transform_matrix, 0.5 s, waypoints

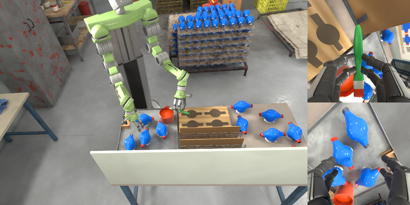R 569 -245 170, -1 1 -100, -89 -45 0, 112, tips 18 -64 147, 18 64 147, -18 63 147, -18 -64 147. L 632 97 182, 41 -42 -81, 32 -76 56, 12, tips 18 12 146, 18 -16 146, -18 -11 145, -18 11 145. Base. Camera 1538 -410 1396, -65 23 -73, 45 88 -12
right matrix: 0.452 -0.892 -0.006 0.569 -0.892 -0.452 0.010 -0.245 -0.012 0.001 -1.000 0.170; gripper: 0.112; thumb: 0.018 -0.064 0.147; index: 0.018 0.064 0.147; middle: -0.018 0.063 0.147; ring: -0.018 -0.064 0.147
left matrix: 0.854 0.320 0.411 0.632 0.490 -0.762 -0.424 0.097 0.178 0.563 -0.807 0.182; gripper: 0.012; thumb: 0.018 0.012 0.146; index: 0.018 -0.016 0.146; middle: -0.018 -0.011 0.145; ring: -0.018 0.011 0.145
base: 0.000 0.000 0.000

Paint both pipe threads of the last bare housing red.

right matrix: 0.758 -0.652 -0.002 0.605 -0.652 -0.758 0.008 -0.305 -0.006 -0.004 -1.000 0.163; thumb: 0.018 -0.065 0.146; middle: -0.018 0.064 0.147
left matrix: 0.854 0.320 0.411 0.632 0.490 -0.762 -0.425 0.097 0.178 0.564 -0.807 0.182; gripper: 0.000; thumb: 0.018 -0.020 0.126; index: 0.017 0.030 0.114; middle: -0.018 0.032 0.112; ring: -0.018 -0.032 0.114
